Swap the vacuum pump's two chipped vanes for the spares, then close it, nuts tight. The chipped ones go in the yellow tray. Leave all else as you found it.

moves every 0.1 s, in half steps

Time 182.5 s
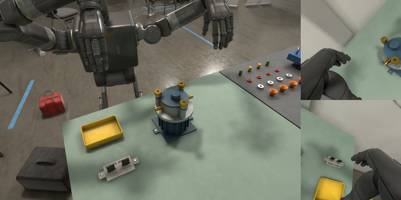C541 R462572388500600500517500401096t515488623i521606624m504606625r487607622l472604602e382547404 L554574416500600500483500599096t515512623i521394624m504394625r487393622l472396602e575564503

R498498502 L498498502
B499504500
B497515500
B495529500
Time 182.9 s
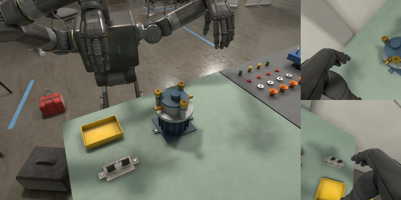C541 R464572389500600500516500401096t515488623i521606624m504606625r487607622l472604602e385546405 L556573417500600500483500599096t515512623i521394624m504394625r487393622l472396602e577564504

B493541500
B492549500
L506500504 B491550500
B492546500
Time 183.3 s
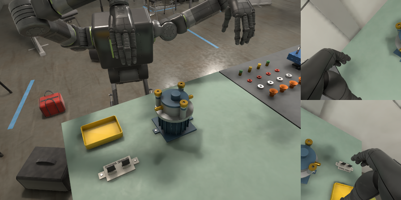C541 R486572396499600500517500401096t515488623i521606624m504606625r487607622l472604602e403546411 L577574424499600500483500599096t515512623i521394624m504394625r487393622l472396602e595564510

B494536500
B496524500
hold
hold
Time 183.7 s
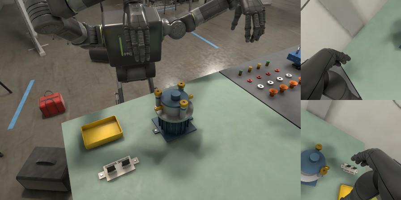C541 R493572399500600500517500401096t515488623i521606624m504606625r487607622l472604602e412547415 L584574427499600500483500599096t515512623i521394624m504394625r487393622l472396602e605563514

hold
L500498500
hold
hold
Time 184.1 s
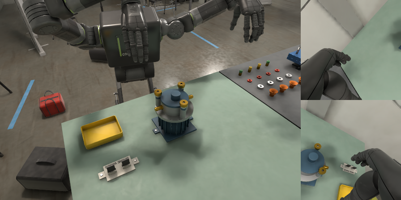C541 R493572399500600500517500401096t515488623i521606624m504606625r487607622l472604602e412547415 L584574426500600500483500599096t515512623i521394624m504394625r487393622l472396602e604564514

hold
hold
hold
hold
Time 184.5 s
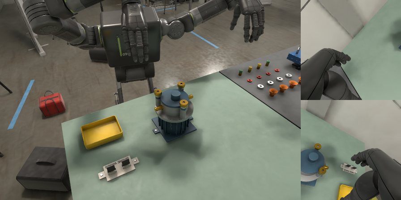C541 R492572399500600500517500401096t515488623i521606624m504606625r487607622l472604602e412547415 L583574426500600500483500599096t515512623i521394624m504394625r487393622l472396602e604564514

hold
hold
Li499500500m500510500r500504501
Li497500500m500534493r500524499l501512505
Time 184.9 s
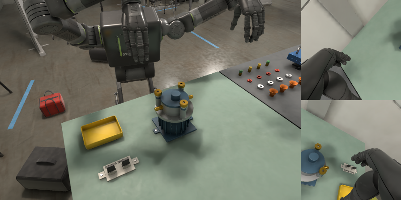C541 R492572399500600500517500401096t515488623i521606624m504606625r487607622l472604602e412547415 L584574426500600500483500599096t515512623i520394624m504401625r487396622l472396603e604564514

Li495500500m501554471r501557481l505543504
Li495500500m502547457r502558455l507562480
Lm502525463r503535451l505548456
Lm501507481r501510470l502519460
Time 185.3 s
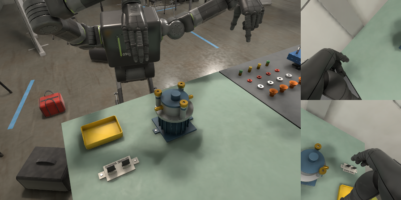C541 R492572399500600500517500401096t515488623i521606624m504606625r487607622l472604602e412547415 L583574427500600500483500599072t515512623i515395624m506456581r490460575l479462574e604564514

Lm500502493l500501477
Lm500500495r500500498l501500495
Lr500500498l501500498
Lr500500498l501500498
Lr500500498l500499497
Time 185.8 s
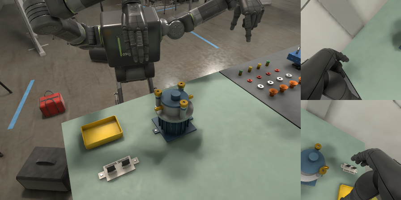C541 R492572399500600500517500401096t515488623i521606624m504606625r487607622l472604602e412547415 L583574426500600500483500599072t515512623i515395624m506456574r490461569l479461560e604564514

Lr500500498l500500499
Lr500500498l500500499
hold
Lr500499499
Lr500499499
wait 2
R472498497e470490511 L468512487500534500500t500496501i500510502
R446498492e441490516 L439526474500570500500t500490502i500516502
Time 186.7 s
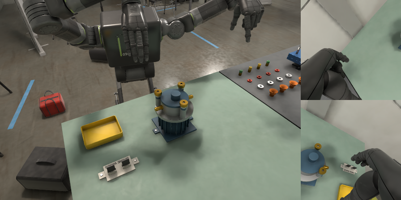C541 R491572399500600500517500401096t515488623i521606624m504606625r487607622l472604602e411546415 L582574426500600500490500599069t515511623i515397624m506456574r490460566l479461559e605564513

R416496487e419502515 L413538461500598500500t500489501i500515501
R401498484e414518511 L402542456500610500500t500487500i500511500
R391498482 L398548452500618500500t500490500i500511500
R391498482 L396548450498620502500t500489500i500511500
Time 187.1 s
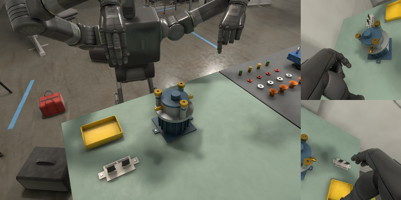C541 R473572396500600500517500401096t515488623i521606624m504606625r487607622l472604602e393548418 L564583418501600501558498582045t515496625i515416626m506456574r490460566l479461559e604560503

R393498482 L400546450498618504500t500488500i500505500
R393498484 L398548450498620504500t500490500i500505500
R393498484 L398548452500618502500t500498500i501507499
R391498484e419536537 L396550454500620502500t501480496i503527494m500500498r500500498l500499498e440498336
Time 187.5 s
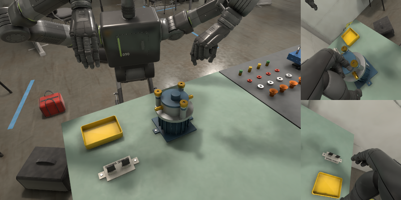C541 R453572392500600500517500401096t515488623i521606624m504606625r487607622l472604602e376556423 L545593408501600500599499515029t515485625i515425625m506456574r490460566l479461559e597553478

R391498484e422538541 L400552456500616502500t500498500i499500500m500501500r500500499l500500501e436534331
R399498484e432536539 L413556461500604502500t500490498i500504499m500500499l501500500e432550351
R416498489 L443560476500570502500t499506501i498487502m500500501r500500501l500500501e450540402
R438496492 L474552489
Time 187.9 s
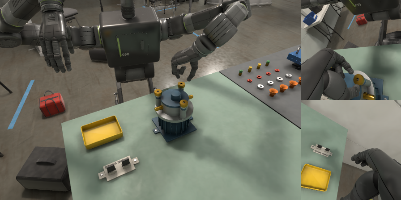C541 R432572388500600500517500401096t515488623i521606624m504606625r487607622l472604602e362563431 L527604400500600501586500449016t515475623i516433624m506456573r490460566l479461559e584560450

R468496499 L496542502t500506501
L502532504
Li500499500
L502506500
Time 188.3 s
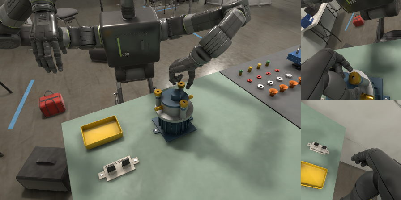C541 R428572388500600500517500401096t515488623i521606624m504606625r487607622l472604602e360565433 L527611400500600500585500447025t515481624i515425625m506457574r490460566l478461559e585562449

hold
hold
R500498504
hold
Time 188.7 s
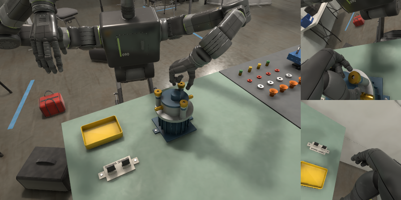C541 R428572388500600500517500401096t515488623i521606624m504606625r487607622l472604602e360565433 L527611400500600500585500447026t515481624i515425625m506457574r490460566l478461559e585562449

hold
R502496504 L502496504
hold
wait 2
L500496504t500497500i500502500
